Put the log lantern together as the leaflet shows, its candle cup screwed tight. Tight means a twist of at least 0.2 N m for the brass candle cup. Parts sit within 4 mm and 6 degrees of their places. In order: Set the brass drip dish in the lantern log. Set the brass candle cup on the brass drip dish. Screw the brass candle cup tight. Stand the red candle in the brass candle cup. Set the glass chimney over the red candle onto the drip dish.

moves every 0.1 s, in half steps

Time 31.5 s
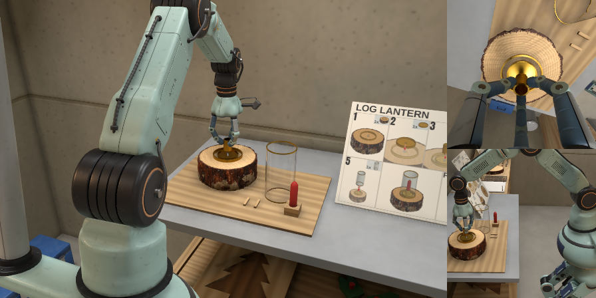C525 R499625531500600500449500414021t500481646i516510646m484509646e477520458

hold
hold
hold
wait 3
R502500501
hold
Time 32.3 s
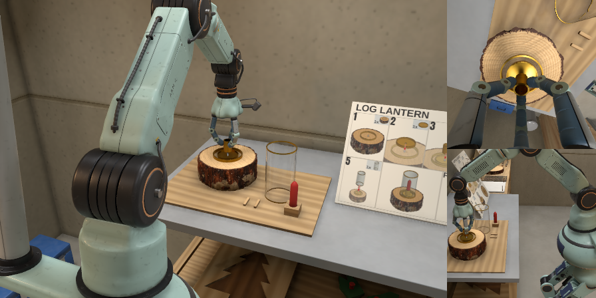C525 R500625531500600500448500414021t500481646i516510646m484509646e477520458

hold
R500498500i486490492m517492491
hold
hold
R498502499
R498506499
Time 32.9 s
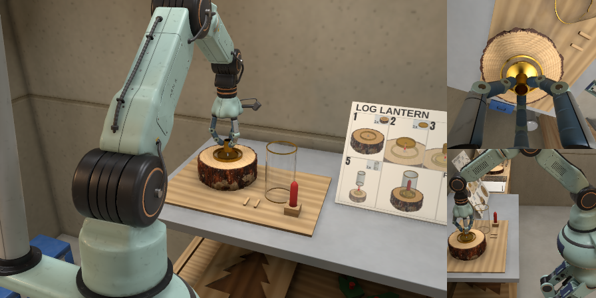C525 R500625531500600500448500414021t500481646i516509646m484509646e477520458

R498510499
R500512500
R500514500
R500512500
hold
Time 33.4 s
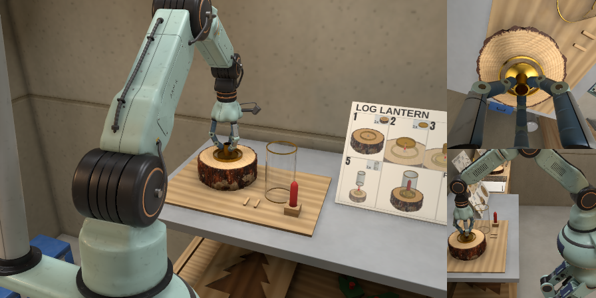C525 R499629531500600500448500414021t500482646i516509646m484509646e477522459

hold
R500504500500546500500
R500504500500592500500
R500504500500610500500
R500504500500612500500i484492491m515490491
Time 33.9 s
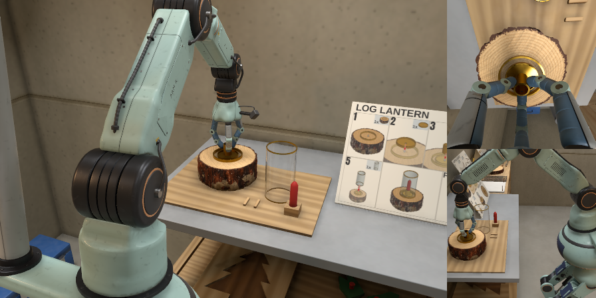C525 R499629531500600500412500453021t500482646i517509646m485510646e477521459

R500504500500610500500
R500504500500612500500
R500504500500612500500
R500504500499610502500
R500504500499612502500
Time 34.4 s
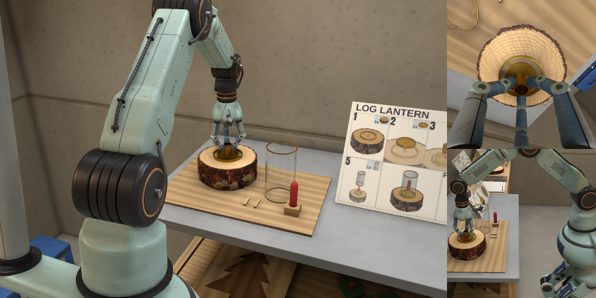C525 R499629531500600500415500552021t500482646i516509645m484509646e477522459

R500504500500612500500
R498504499500612500500
R500504500500610500500
R500504500500610500500
R500504500500612500500
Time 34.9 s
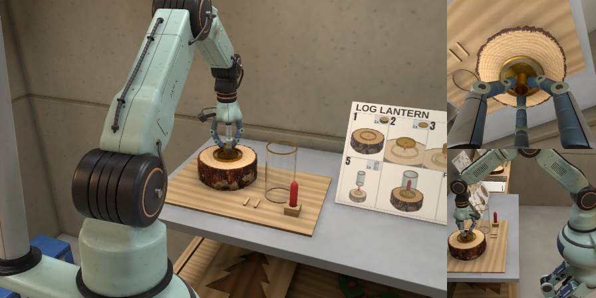C525 R499629531500600500503500600021t500482646i516509645m484509646e477521459

R500504500500612500500
R500504500500612500500
R499504502500610500500
R499504502502610501500
R500504500502612501500
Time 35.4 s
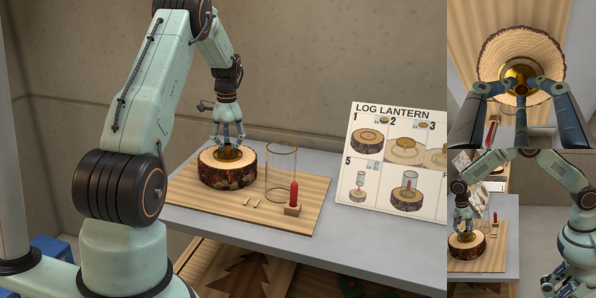C525 R499629531500600500582500557021t500482646i516509645m484509646e477521459

R500504500500610500500
R499504502500612500500
R499504502500612500500
R500504500500610500500
R500504500500610500500
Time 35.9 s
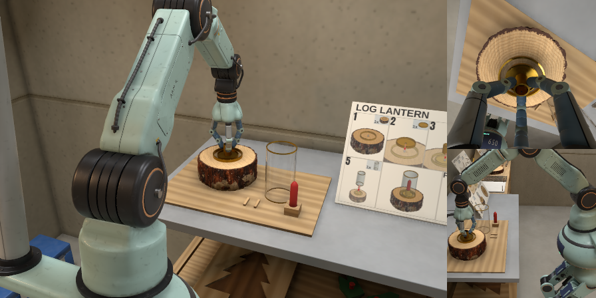C525 R499629531500600500590500457021t500482646i516510645m484509646e477521459

R500502500500610500500
R500502500500612500500
R500504500498612499500
R500504500498604499500
R500502500500566500500
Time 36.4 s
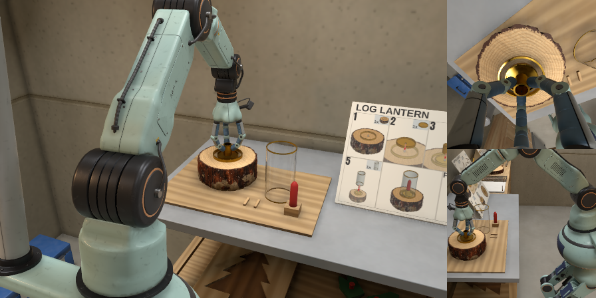C525 R499629531500600500500500400021t500482646i516509645m484509646e477522459

hold
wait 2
R500504500t500507497i492495497m508495496
Rt500499500i499500500m501500500
R500504500498498499500t500498500i502501500m498501500
R500504500498490499500t500497500i502501500m498501500
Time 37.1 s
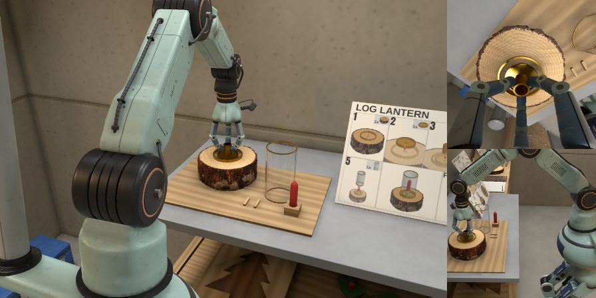C525 R499629531500600499491499400025t500479646i517510646m482510646e477522459

R500502500500454500500
R500500500500414500500
R500500500500396500500t500499500i501500500m499501500
R499500502500394500500i501501500m499501500
R500500500500392500500t500499500i502501500m498501500
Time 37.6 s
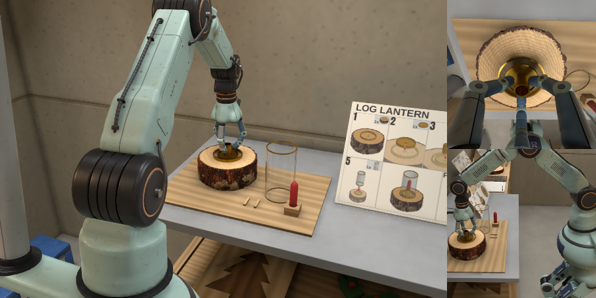C525 R499629531501600500569499427029t500478646i519511646m481511646e477522459

R500500500500392500500t500499501
R500500500499394502500t500499501m499501501
R500500500499394502500i501500501
R500500500500394500500t500499500
R500500500500394500500
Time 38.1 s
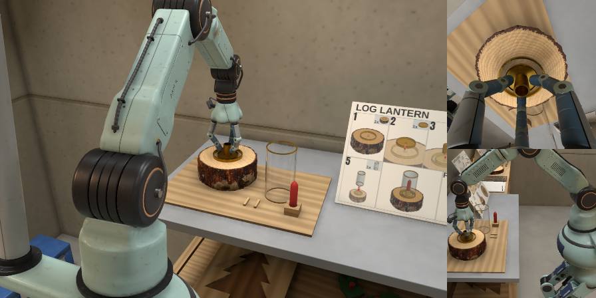C525 R499629531501600500598499520032t500476647i521512647m479512647e477522459

R500500500500394500500
R502500501499394502500
R500500500499392502500
R500500500500394500500
R500500500500394500500
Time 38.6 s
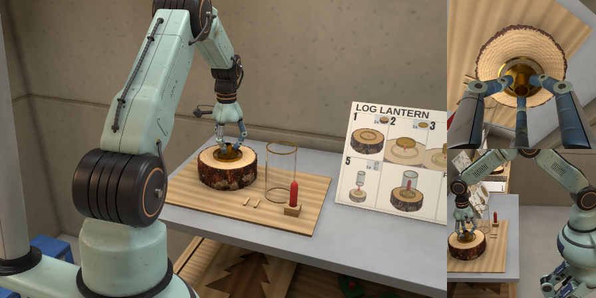C525 R499629531500600500535500594033t500476647i521512647m479512647e477522459

R500500500500392500500
R500500500500392500500
R500500500500392500500
R500500500500394500500
R500500500500394500500
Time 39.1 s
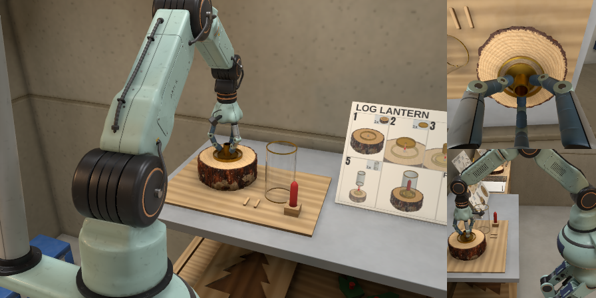C525 R499629531500600500438500579033t500476647i521512647m479512647e477522459

R500500500500394500500
R500500500500394500500
R500500500498392499500
R500500500498392499500
R500500500500394500500
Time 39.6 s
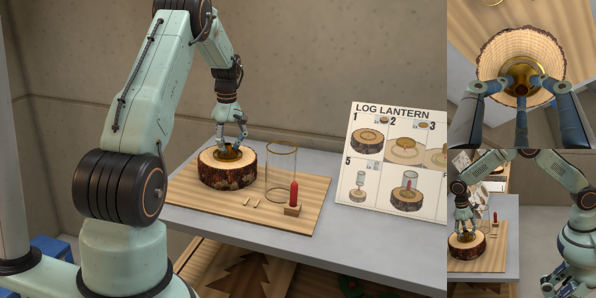C525 R499629531500600499401500489033t500476647i521512647m479512647e477522459

R500500500500402500500
R500500500500438500500
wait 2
R500500500500500500500
hold
Rt500505500i495498500m505497500
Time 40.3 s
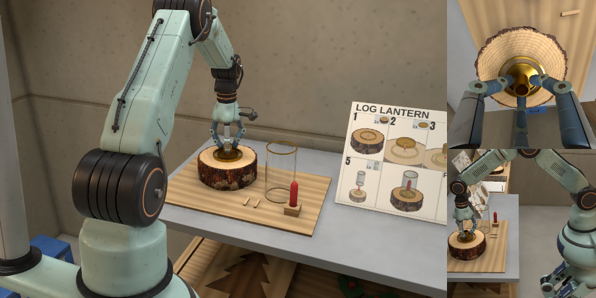C525 R499629531500600500412500453032t500476647i521512647m480512647e477522459

hold
R500502500500502500500t500505500i495497500m505497500
Rt500505500i499499500m505497500
R500502500500502500500t500503499i496497498m504497498
Rt500507496i489494494m510494494
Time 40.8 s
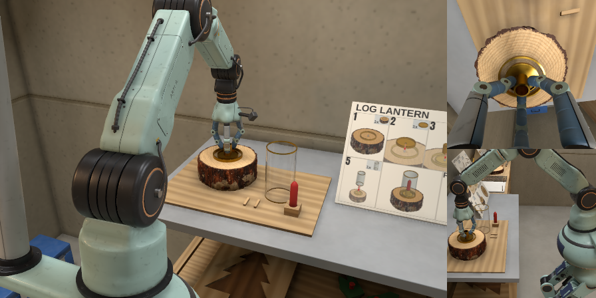C525 R499629531500600500411500454023t500481647i518510647m484509647e477522459

R500502500500510500500t500512494i482490490m516490490
R500500500500546500500t500510495i486493493m513493493
R500500500500586500500t500509496
R500500500500602500500i486493493m513492493
R500500500500606500500t500511495i484492492m514491492
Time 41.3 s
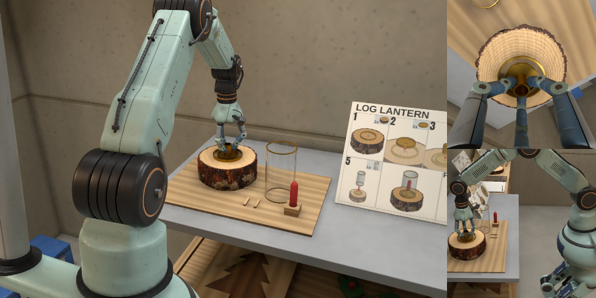C525 R499630531500600500401500516021t500481646i517509646m485509646e477522460

R500500500500608500500t500513494i482491491m516490491
R500500500500608500500i482491490m517490490
R498500499500608500500
R498500499500608500500
R500500500500606500500
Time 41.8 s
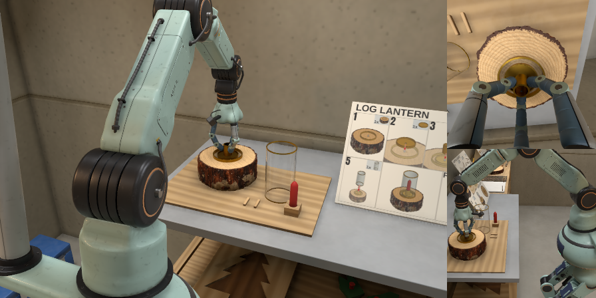C525 R499630531500600500462500593021t500481646i516509646m484509646e478522459

R500498500500606500500
R498498499500608500500
R498500499500608500500
R500500500500606500500
R500498500500606500500
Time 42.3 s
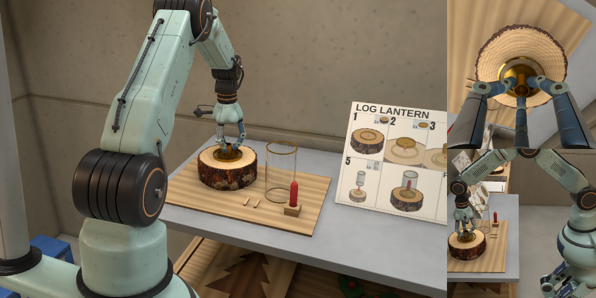C525 R500630531500600500559500581021t500482646i516509646m484509646e478522459

R497498501501606498500
R499498502501608498500
R500498500502608501500
R500498500502608501500
R499498502500606500500
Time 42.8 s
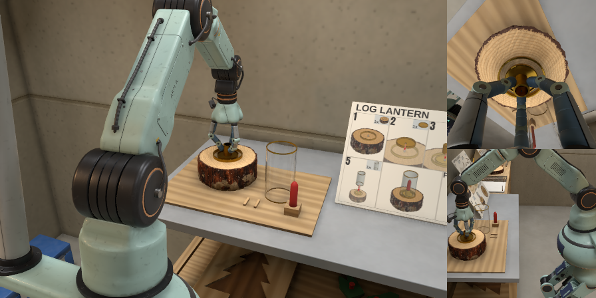C525 R499630531500600500600500492021t500482646i516509646m484509646e478522459

R499498502500606500500
R499498502501608498500
R500498500501608498500
R500498500500606500500
R500498500500608500500
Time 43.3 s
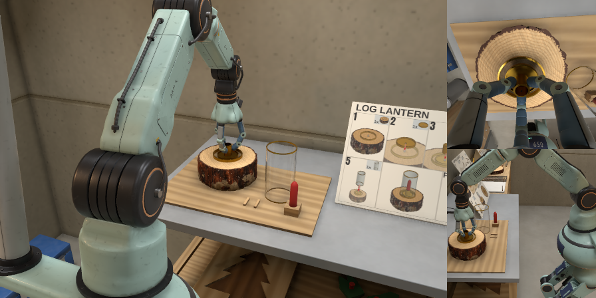C525 R499630531500600500546500411021t500482646i516509646m484509646e477522459

R500498500500608500500
R500498500500598500500
R500498500500560500500
R500498500500522500500
Rt500511495i486492493m515492492
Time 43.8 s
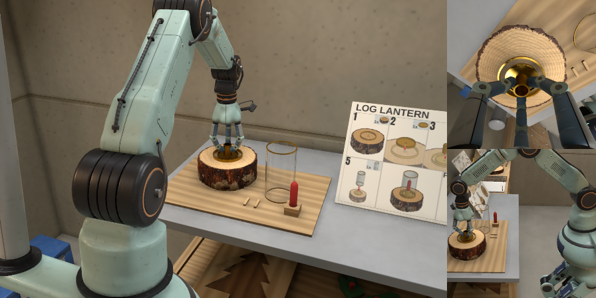C525 R499630531500600500490500401021t500482646i516509646m484509646e477522459

Rt500509496i488493495m513494494
hold
Ri488493494
Rt500505498i494496497m507496497
Rt500501500i500500499m500499500
R500500500500498500500t500498500i502501500m498501500
Rt500496500i503502500m497502500
R500500500500474500500i503502500
R500500500500430500500m498501500
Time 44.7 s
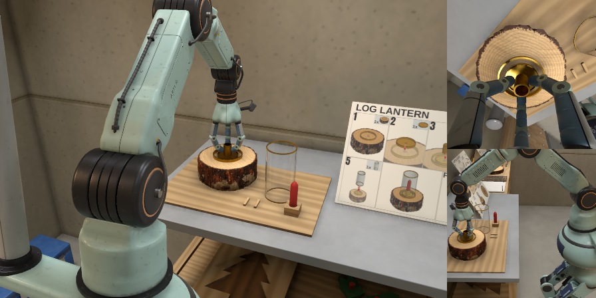C525 R499629531500600500498500400029t500478647i520512647m481511647e477522459

R500500500500402500500t500499500m498501500
R500500500500394500500t500499500
R500500500500392500500
R500500500500392500500t500499500
R500500500500394500500
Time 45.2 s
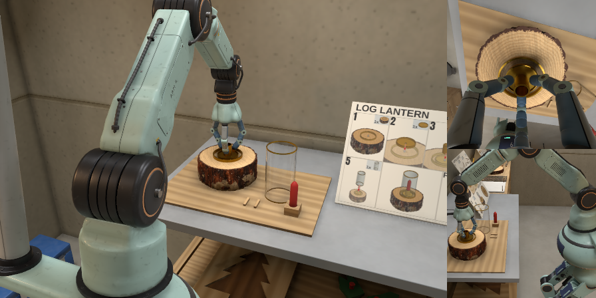C525 R499629531500600500576500435032t500476647i521512647m480512647e477522459

R500500500500394500500
R500500500500392500500
R500500500500394500500
R500500500500394500500
R500500500500392500500
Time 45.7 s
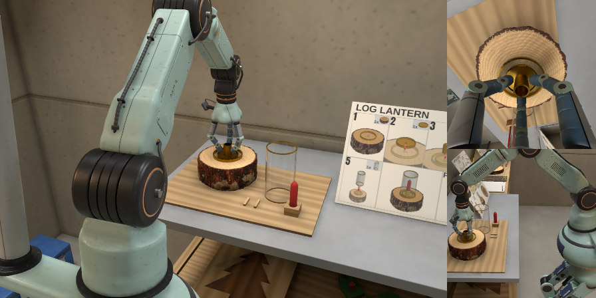C525 R499629531500600501592499540032t500476647i521512647m479512647e477521459

R500500500499392502500
R500500500499394502500
R500500500500392500500
R500500500500392500500
R500500500500392500500
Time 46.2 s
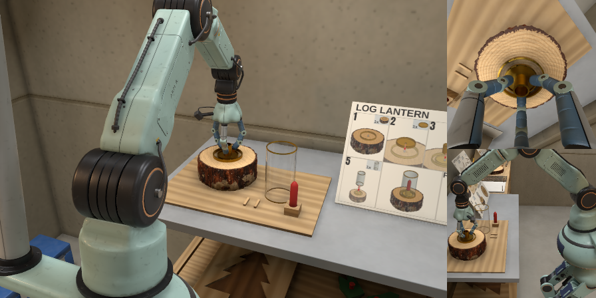C525 R499629531499600500513500599032t500476647i521512647m479512647e478522459

R500500500500394500500
R500500500500394500500
R500500500500394500500
R500500500500392500500
R500500500500392500500
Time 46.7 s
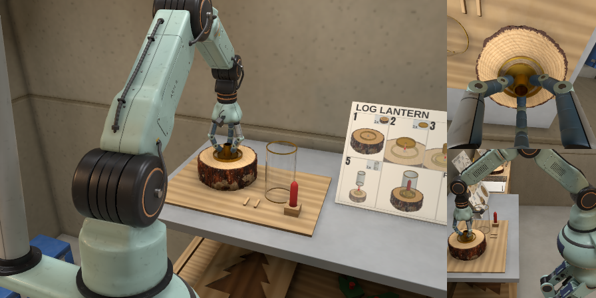C525 R499629531499600500423500563032t500476647i521512647m479512647e478522459

R500500500500394500500
R500500500500392500500
R500500500500392500500
R500500500500392500500
R500500500500416500500
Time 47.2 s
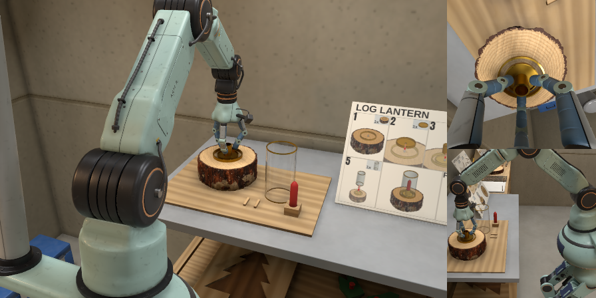C525 R499629531500600499405499468032t500476647i521512647m479512647e478522460

R500500500501460498500
hold
R500500500500500500500
R500500500
hold
Rt500505500i495497500m505497500
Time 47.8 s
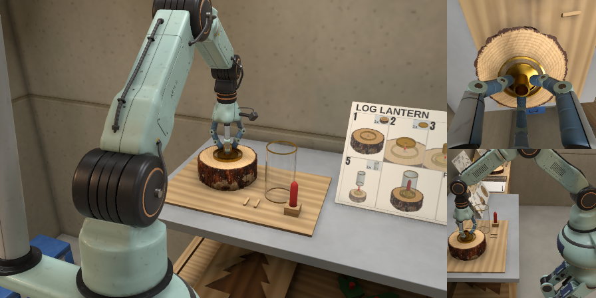C525 R499629531500600500413500451032t500476647i521512647m479512647e477522459

hold
R500502500500502500500t500505500i495497500m505497500
Rt500505500m506497500
R500502500500502500500t500503498i495497497m506497497
Rt500508496i488493494m512493493
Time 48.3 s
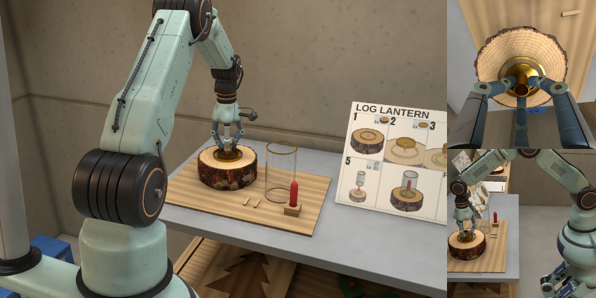C525 R499629531500600500412500452023t500481647i517510647m484510648e477522460

R500502500500526500500t500513493i482489489m518489488
R500500500500568500500t500514493
R500500500500598500500i482490490
R501498498500606500500t500513494i482491490
R501498498500608500500
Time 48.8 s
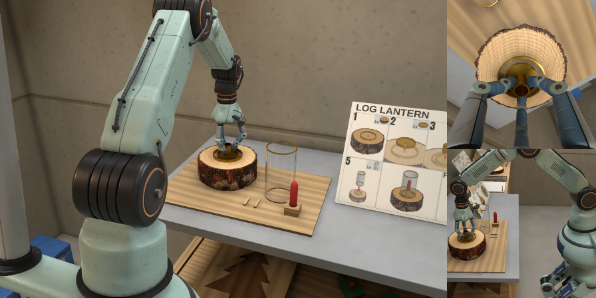C525 R499630531500600500401500515021t500481646i516509646m485509646e477522460

R500500500500608500500
R500498500500608500500
R498498499500606500500
R498498499500606500500
R498498499500606500500
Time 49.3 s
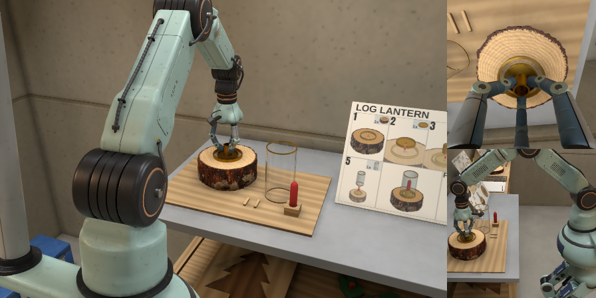C525 R499630531500600500452500588021t500481646i516509646m485509646e478522459

R498498499500608500500
R498498499500606500500
R498498499500608500500
R498498499500608500500
R498498499500606500500
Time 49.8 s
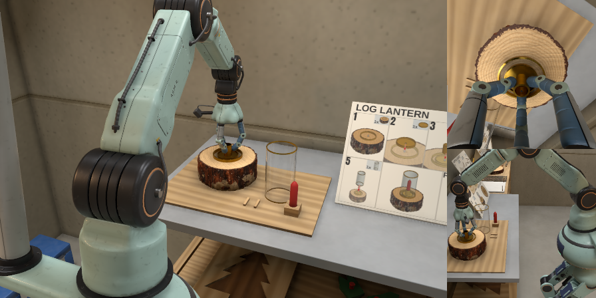C525 R500630531500600500550500587021t500482646i516509646m485509646e478522459

R499498502501606498500
R499498502501608498500
R497498501502608501500
R499498502502608501500
R499498502500608500500
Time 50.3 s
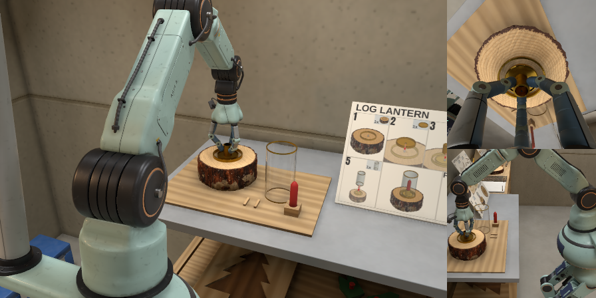C525 R499630531500600500600500493021t500482646i516509646m485509646e478522459

R499498502500608500500
R499498502501608498500
R499498502501606498500
R499498502500608500500
R500498500500608500500m517488490
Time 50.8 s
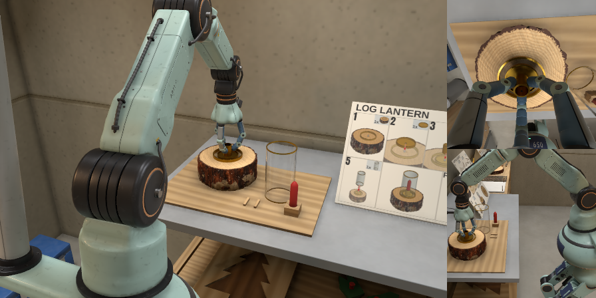C525 R499630531500600500547500411021t500482646i516509646m485509646e477522459

R500498500500608500500
R500498500500584500500
R500498500500540500500
hold
hold
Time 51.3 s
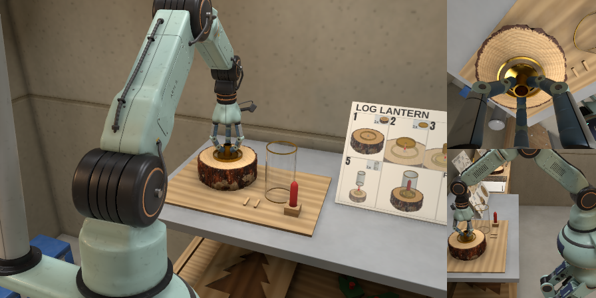C525 R499630531500600500490500401021t500481646i516509646m485509646e477522459

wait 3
R500496500
hold
hold
Rt500507497i491496496m509494495
Rt500499500i500499500m501500500
Rt500498500i502501500m498501500
R500498500500490500500t500496500i503502500m497502500
R500498500500452500500m497501499
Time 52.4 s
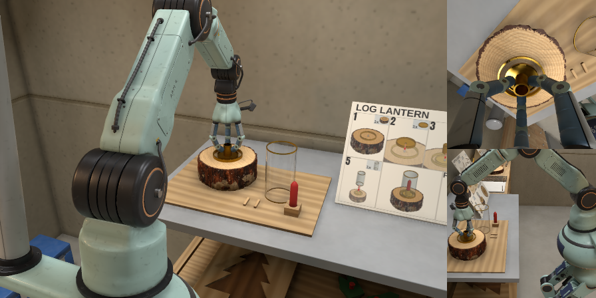C525 R499629531500600500493500400026t500479646i518511647m482510647e477522459

R500500500500414500500t500499500
R500502500500396500500t500499500i501501500m497501500
R500502500500394500500i501501500
R500500500500392500500m499501500
R500500500500392500500t500499500i501500500
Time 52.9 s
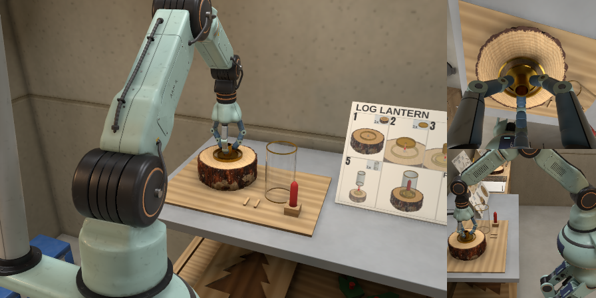C525 R499629531500600500582500443032t500476646i520512647m479512646e477522459

R500500500500394500500
R500500500500392500500
R500500500500390500500
R500500500500392500500
R500500500500394500500
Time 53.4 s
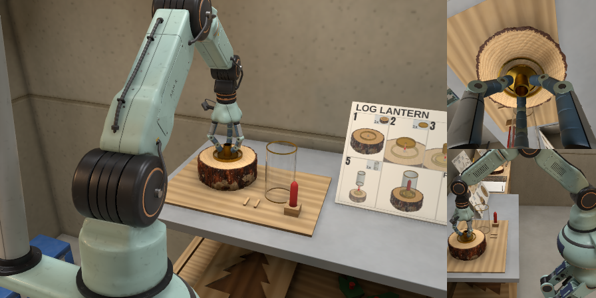C525 R499629531500600501591499541032t500476646i521512647m479512646e477521459

R500500500500392500500
R500500500498392499500
R500500500498394499500
R500500500499394502500
R500500500499392502500
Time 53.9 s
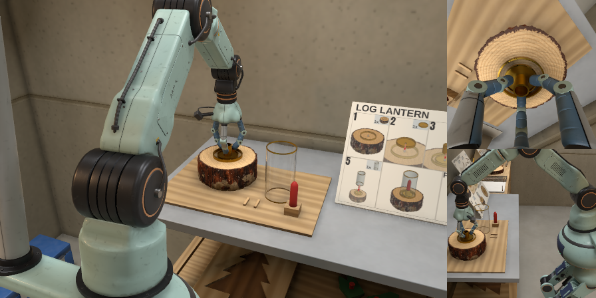C525 R499629531500600500513500599032t500476646i521512647m479512646e477522459

R500500500500394500500
R500500500500392500500
R500500500500392500500
R500500500500392500500
R500500500500392500500
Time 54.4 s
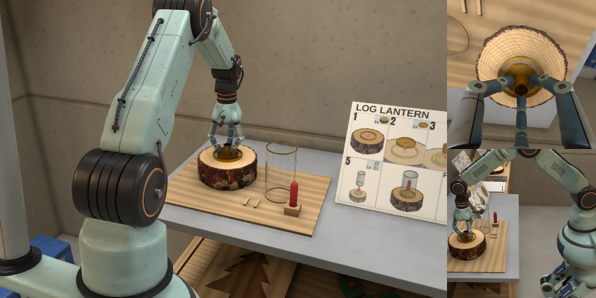C525 R499629531499600500422500563032t500476646i521512647m479512646e478522459

R500500500500392500500
R500500500500392500500
R500500500500394500500
R500500500500394500500
R500500500500400500500
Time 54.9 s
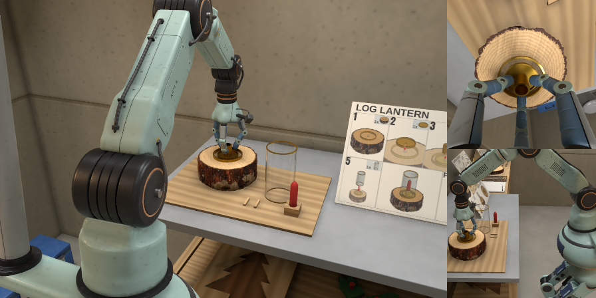C525 R499629531500600500406499467032t500476646i521512647m479512646e478522459

R500500500500436500500
hold
hold
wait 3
R500502500
hold
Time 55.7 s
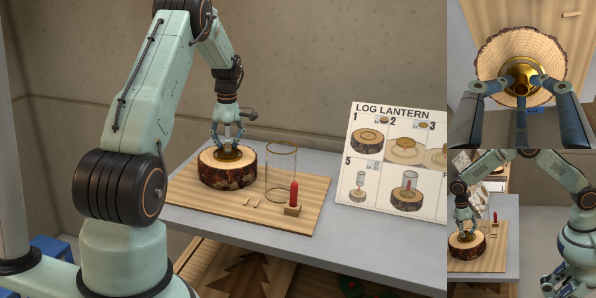C525 R499630531500600500413500450032t500476646i521512647m479512646e478522460

hold
hold
Rt500504500i495497500m504498500
hold
R500500500500502500500t500504500i495497500m504498500
R500502500t500504500i499500499m504498500
